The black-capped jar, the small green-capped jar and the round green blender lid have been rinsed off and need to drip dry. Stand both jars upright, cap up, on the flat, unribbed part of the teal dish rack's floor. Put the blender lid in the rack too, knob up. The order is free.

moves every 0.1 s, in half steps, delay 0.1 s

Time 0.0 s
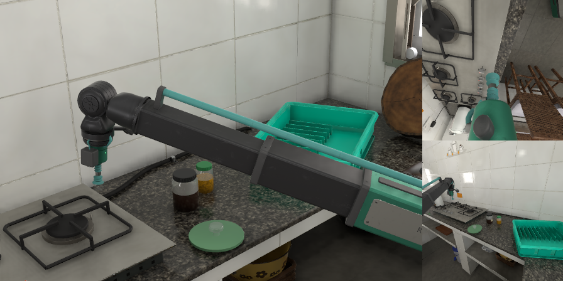C524 R436655554490599497590507457040e464615549

hold
R507502510501500502500
R516508528503502503500
R528514551506502504500
R539520571508502508500
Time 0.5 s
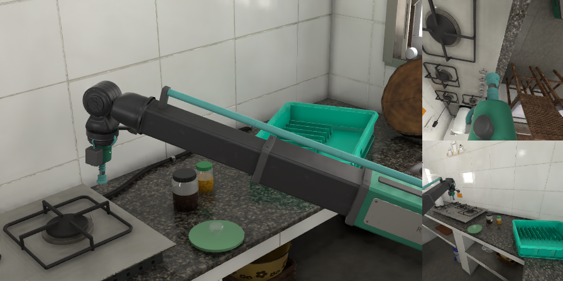C524 R438657558489599498589509456040e466615551

R548524582510504509500
R550526587511504511500
R550526587511504511500
R551524589511504511500
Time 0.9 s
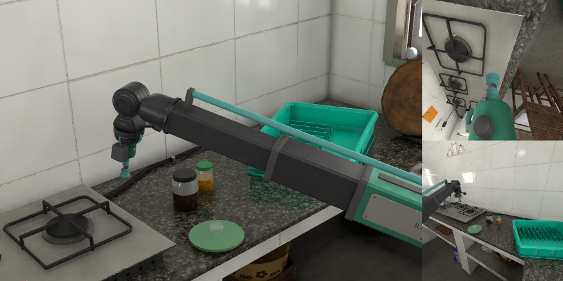C524 R449662576482598506587519455040e479621563

R552526591513504510500
R550524587512502508500
R550524587510502509500
R549526590511504511500
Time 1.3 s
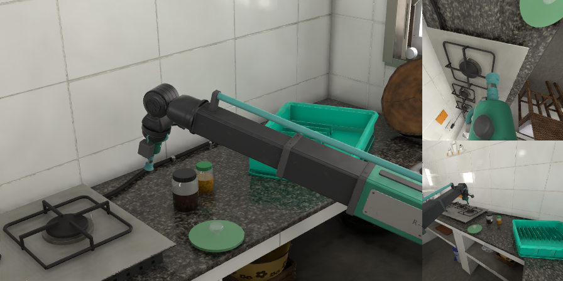C524 R461668596475596515585529455040e493627576

R551526589511504511500
R550524587511504511500
R551526589513504510500
R551526589512504508500
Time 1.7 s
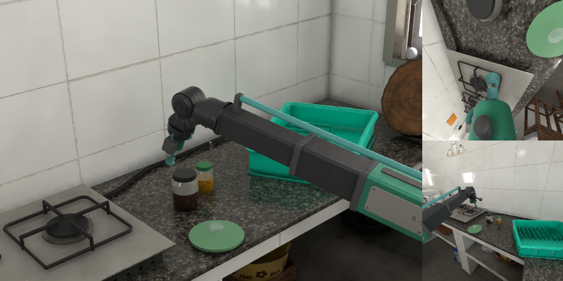C524 R472673616468592523580539456040e506634589

R549526586510504509500
R545522581510504509500
R538518569509504507500
R527514547507502506500
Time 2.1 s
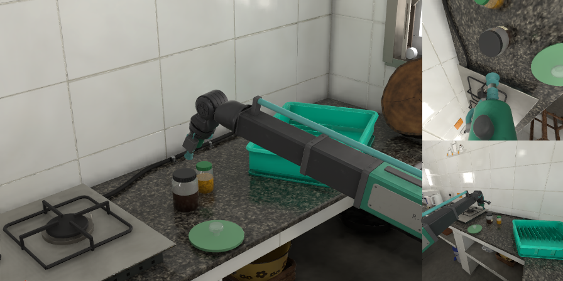C524 R483679634463587532576548457040e518640602

R515508526
hold
hold
hold
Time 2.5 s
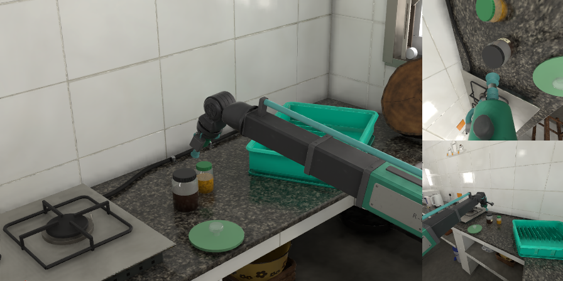C524 R486680639461586534575550458040e523643607

hold
R491510508492500491500
R481520517483500481500
R475524524479500476500
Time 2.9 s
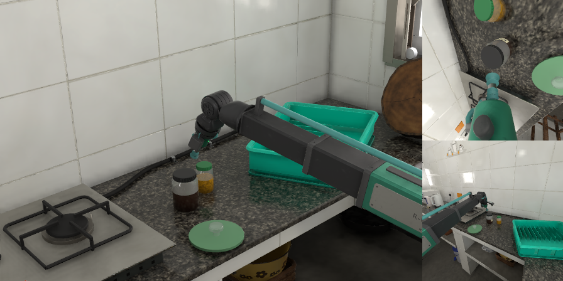C524 R484682640466589530578545456040e521643608

R477526523478500474500
R478530520478500474500
R480534519478500473460
R483536516478500473500
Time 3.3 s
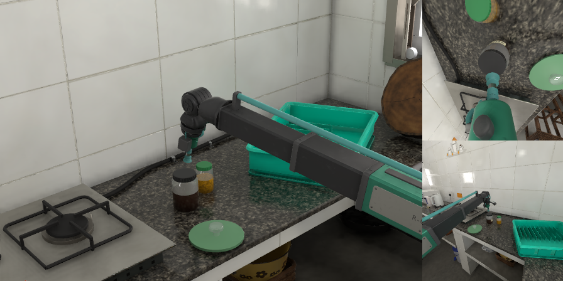C524 R479688645483598515584522450040e508644620

R488536512478500474500
R493532505484502483500
R498528501492502491500
R502524499497500497500
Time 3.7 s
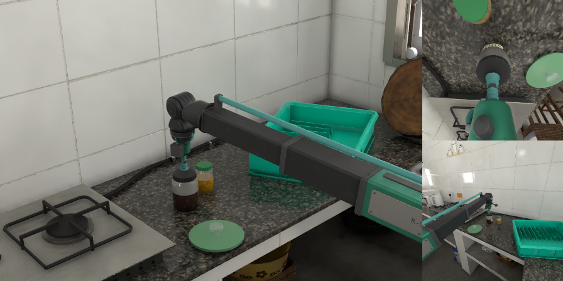C524 R477695647499600501585501448000e497649630

R500520500
R500512500
hold
hold
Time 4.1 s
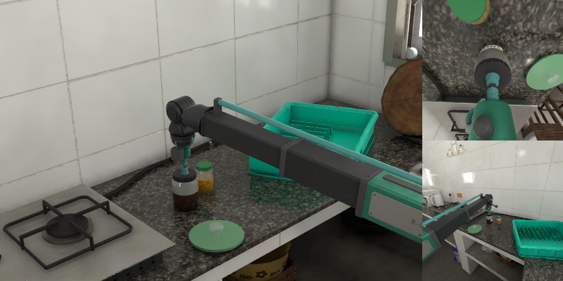C524 R477698647500600500585500448000e496652631

R500490500
R500472500
R500446500
R499430498
R499440498
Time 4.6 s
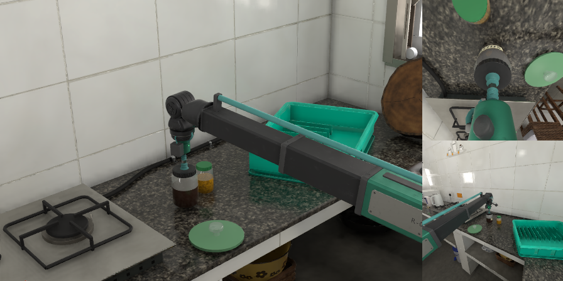C524 R477692647500600500585500448000e496647631

R500460500
R501478502
hold
hold
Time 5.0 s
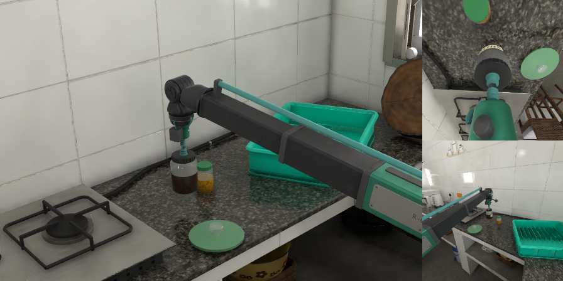C524 R477683647500600500585500448000e496638631

hold
R502480499500502500500
R508458503500504500500
R524440516500508500500
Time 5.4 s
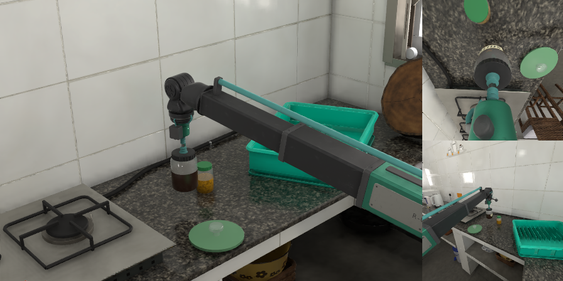C524 R477680647500600500585500447000e496637631

R544432527500510500500
R564442538500510500500
R580460546500512500500
R586476550500512500500
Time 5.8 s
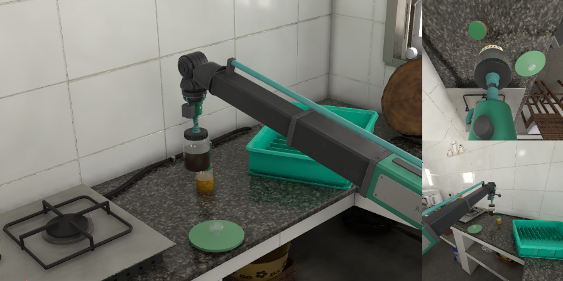C524 R489667654500600500581500441000e504625636

R589486551500512500500
R589494551499512498500
R593498554499512498500
R590500553502510499500
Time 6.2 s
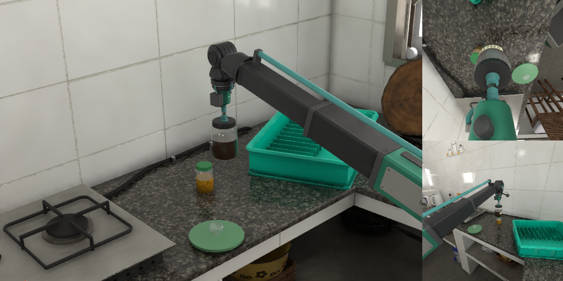C524 R509665666500600499575500434000e522623646

R590498553502512499500
R593498554500512500500
R591498555500512500500
R593500554500512500500
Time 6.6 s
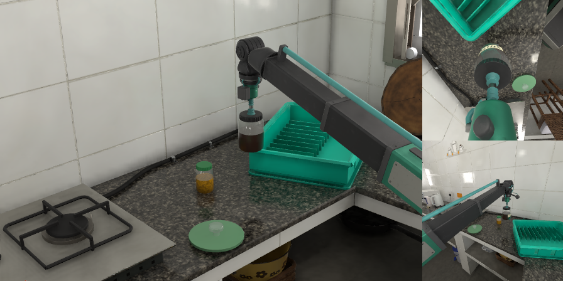C524 R529665678500600500569500427000e540623656

R589498551500512500500
R591498555500512500500
R591498555500512500500
R590500553500512500500
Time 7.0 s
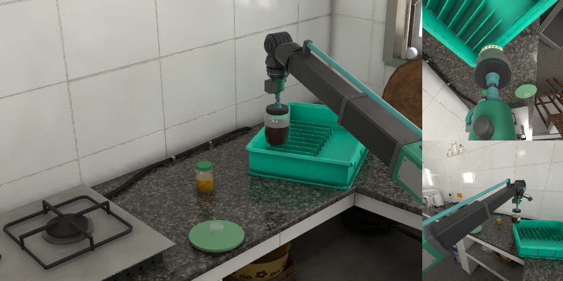C524 R549665689500600500561500421000e559623667

R592498552502512499500
R590498553502510499500
R593500554500512500500
R590504553500512500500
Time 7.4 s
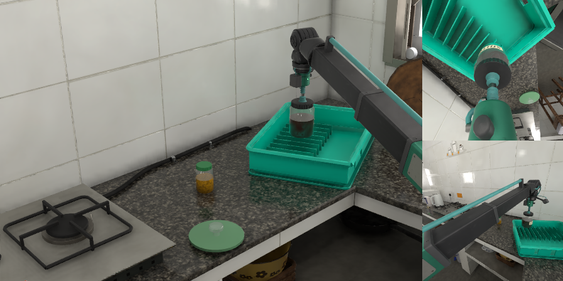C524 R570665701500600500554500416000e577623677

R590510553499512498500
R587522552499512498500
R584534549500512500500
R573552543500512500500
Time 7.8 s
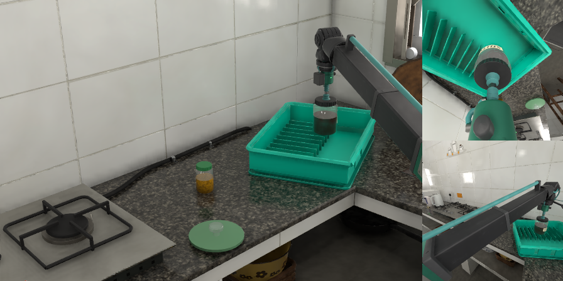C524 R590669713500600500546500411000e594625688

R563570536500512500500
R542580523500510500500
R523578514502508499500
R509562505502506499500
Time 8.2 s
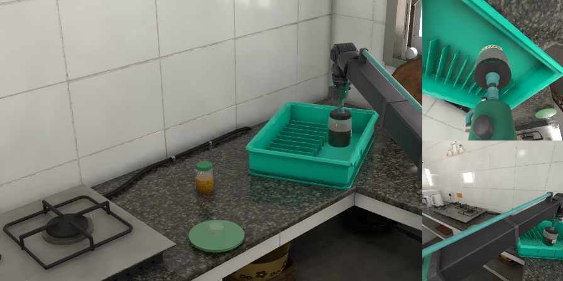C524 R602685719500600500539500408000e606638695

R503542501
R502528499
R500520500
R500510500
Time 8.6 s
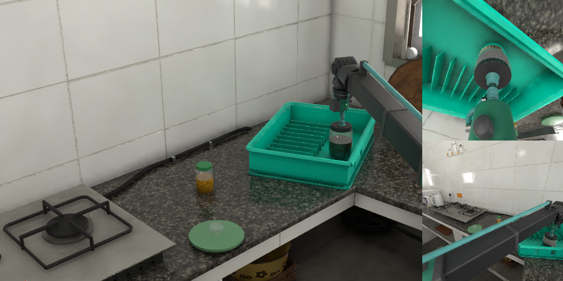C524 R602694720500600500537500407000e607648695

R500504500500500500530
hold
hold
hold
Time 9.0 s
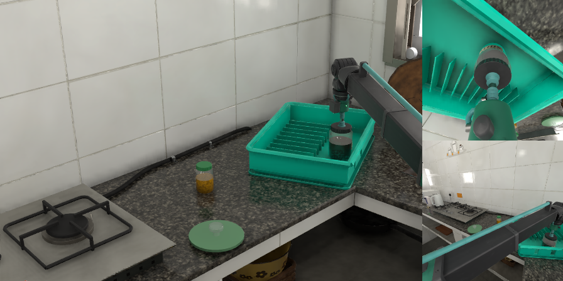C524 R602695720500600500537500407040e607649695

hold
hold
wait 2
R497482497501500502500
R491464495505498502500
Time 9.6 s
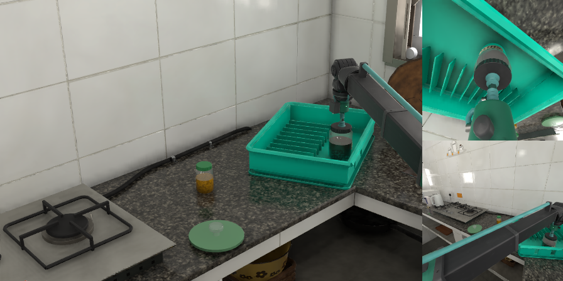C524 R602695720500600500537500407040e607650695

R469458483515496505500
R444462470525492507500
R426472458530490509500
R416482451533490510500
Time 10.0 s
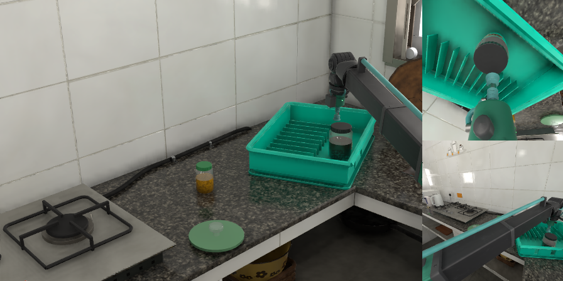C524 R596687716497599511540511409040e603643687

R410490451534490509500
R410494451534490509500
R410498451533490510500
R409502450531490511500
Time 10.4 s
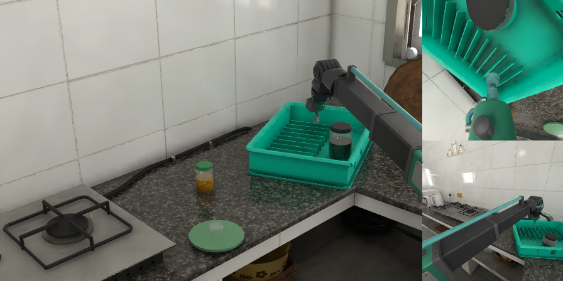C524 R576684706488593535545536418040e590643666

R409502450518488507500
R406502447508486503500
R405500449501484502500
R404502447500484500500
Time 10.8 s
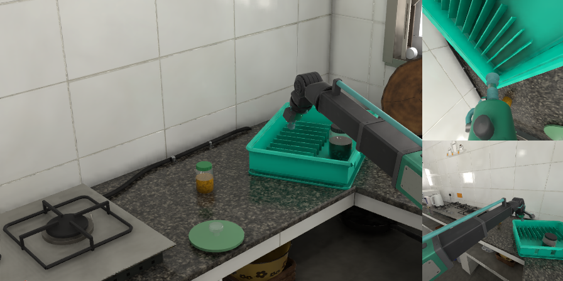C524 R556684695480586547550550429040e576647649

R404502447500484500500
R406500448500484500500
R406500448500484500500
R406502447500484500500
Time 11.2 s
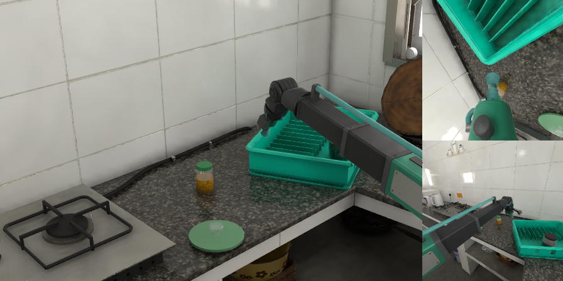C524 R534685683474586544558551436040e560647641

R404502447501484502500
R404500447501484502500
R407500450500486500500
R418500455500488500500
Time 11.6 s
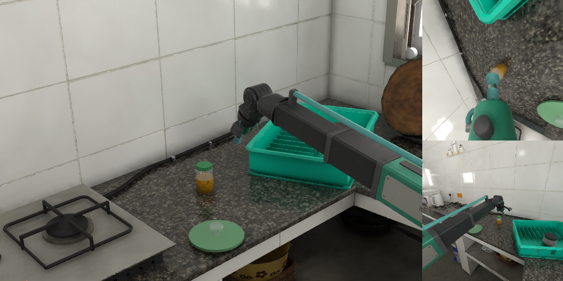C524 R513685672469585541565551444040e543647632

R437500464501490502500
R458500477499492503500
R478500490
R495500498500498500500
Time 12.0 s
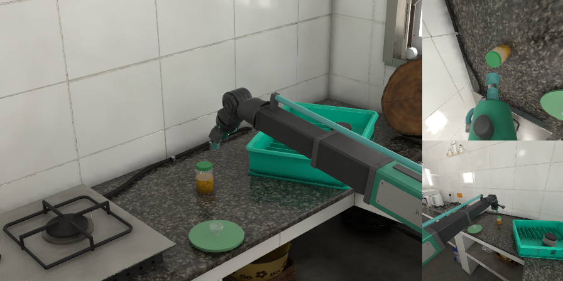C524 R498685664465585539569551449040e532647626

hold
hold
R493510509490500491500
R484520520481500482500
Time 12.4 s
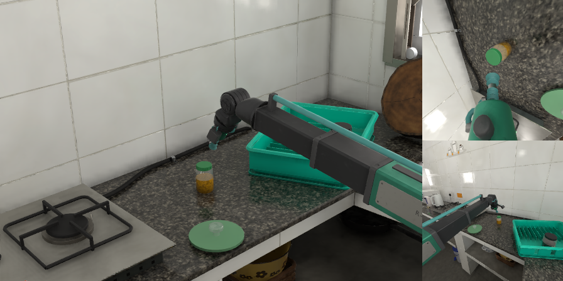C524 R498685663465585539569551450040e531647626

R478526525475500478500
R479528522475500476500
R483530520475500476500
R483534520475500476460
